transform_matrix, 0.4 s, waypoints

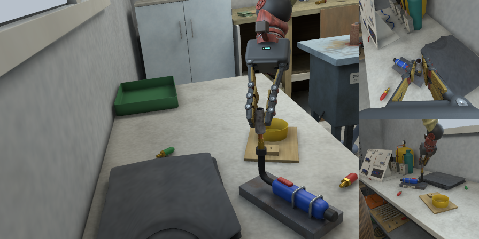R 683 -71 973, 57 49 -66, 65 -76 0, 19. Camera 1091 444 1264, -37 -84 -40, -89 45 -12
matrix: 0.503 0.650 0.570 0.683 0.426 -0.760 0.491 -0.071 0.752 -0.004 -0.659 0.973; gripper: 0.019

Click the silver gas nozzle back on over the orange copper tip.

matrix: 0.502 0.648 0.573 0.682 0.426 -0.761 0.489 -0.071 0.753 -0.001 -0.658 0.947; gripper: 0.000
